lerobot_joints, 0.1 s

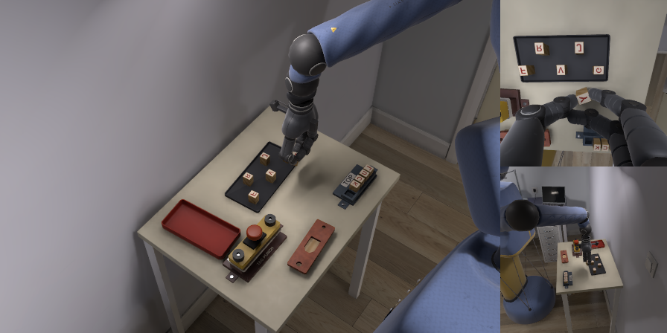R joints 116 28 -121 114 -64 14 -117, 692 -103 96, 0 1 -100, 34 -94 -1, 0, tips 0 -21 177, 15 17 179, -15 -14 155. Torso joints 566. Camera -121 514 1294, 55 -32 -77, -53 -85 -3
{"j1.pos": 116.3, "j2.pos": 28.4, "j3.pos": -120.6, "j4.pos": 114.2, "j5.pos": -64.4, "j6.pos": 13.7, "j7.pos": -116.9, "grip.pos": 0, "thumb_x.pos": 0.0, "thumb_y.pos": -21.0, "thumb_z.pos": 176.7, "index_x.pos": 15.2, "index_y.pos": 17.3, "index_z.pos": 178.9, "middle_x.pos": -15.2, "middle_y.pos": -13.8, "middle_z.pos": 154.5, "t1.pos": 565.8}

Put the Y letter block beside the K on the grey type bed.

{"j1.pos": 115.1, "j2.pos": 31.4, "j3.pos": -118.0, "j4.pos": 118.1, "j5.pos": -66.9, "j6.pos": 12.3, "j7.pos": -92.5, "grip.pos": 0, "thumb_x.pos": 0.0, "thumb_y.pos": -14.7, "thumb_z.pos": 174.4, "index_x.pos": 15.2, "index_y.pos": 12.1, "index_z.pos": 177.3, "middle_x.pos": -15.2, "middle_y.pos": -14.7, "middle_z.pos": 153.3, "t1.pos": 566.0}
